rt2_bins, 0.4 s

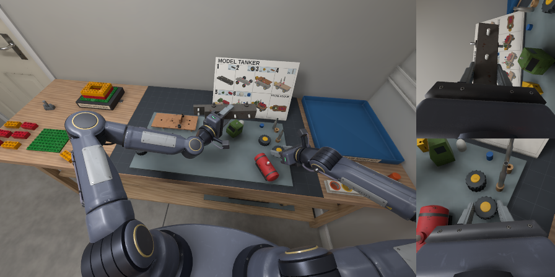R 515 -243 858, 61 35 -71, 50 -87 0, 52. L 577 -12 996, 84 -54 0, 0 0 -100, 46. Base. Camera 48 8 1501, 61 8 -79, 12 -99 0

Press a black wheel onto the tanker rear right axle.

0 128 128 131 128 129 128 158 128 128 128 128 128 128 171 128 128 128
